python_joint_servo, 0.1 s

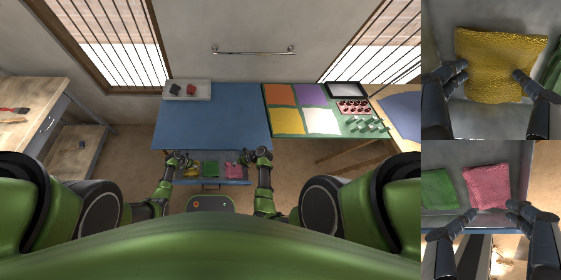R joints 13 -12 95 44 -93 76, 365 -194 787, 0 9 -100, -1 -100 -9, 46, tips 0 -32 146, 12 31 146, -12 31 146. L joints 1 -4 68 42 -70 71, 379 156 673, 0 1 -100, -1 -100 -1, 72, tips 0 45 146, 12 -44 146, -12 -45 147. Torso joints 719. Base. Head 0 63. Camera 95 0 1705, 45 0 -89, 0 -100 0
right.servo_j([0.221, -0.218, 1.652, 0.769, -1.619, 1.325])
right.gripper.move(0.046)
right.move_thumb(0.000, -0.032, 0.146)
right.move_index(0.012, 0.031, 0.146)
right.move_middle(-0.012, 0.031, 0.146)
left.servo_j([0.012, -0.074, 1.180, 0.737, -1.230, 1.245])
left.gripper.move(0.072)
left.move_thumb(0.000, 0.045, 0.146)
left.move_index(0.012, -0.044, 0.146)
left.move_middle(-0.012, -0.045, 0.147)
torso.move(0.719)
base.move(0.000, 0.000, 0.000)
head.move(0.001, 1.101)

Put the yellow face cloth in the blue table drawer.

right.move_index(0.012, 0.031, 0.147)
right.move_middle(-0.012, 0.031, 0.147)
left.servo_j([0.010, -0.074, 1.179, 0.735, -1.228, 1.248])
left.gripper.move(0.082)
left.move_thumb(0.000, 0.050, 0.146)
left.move_index(0.012, -0.049, 0.146)
left.move_middle(-0.012, -0.047, 0.147)
head.move(0.003, 1.100)
